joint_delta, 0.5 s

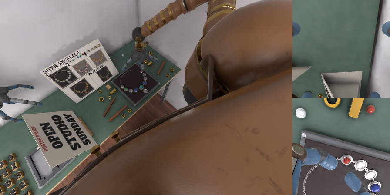R joints 58 98 -125 110 85 -54 -107, 589 -371 78, 0 0 -100, -93 37 0, 26, tips 0 -23 163, 143 0 160, 0 23 163, -143 0 159. L joints 60 72 -84 84 82 -88 -111, 737 418 168, 2 -20 -98, 68 72 -13, 190, tips 0 105 179, 105 0 179, 0 -105 179, -105 0 179. Torso joints 450. Base. Camera 83 -36 811, 31 -25 -92, -61 -79 0

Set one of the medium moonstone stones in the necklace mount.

R427469534303601460377501t500501500i502500498m500500500r498500499 L500499499500499501499499t500500500i500500501m500500501r500500501 T501 B500500500
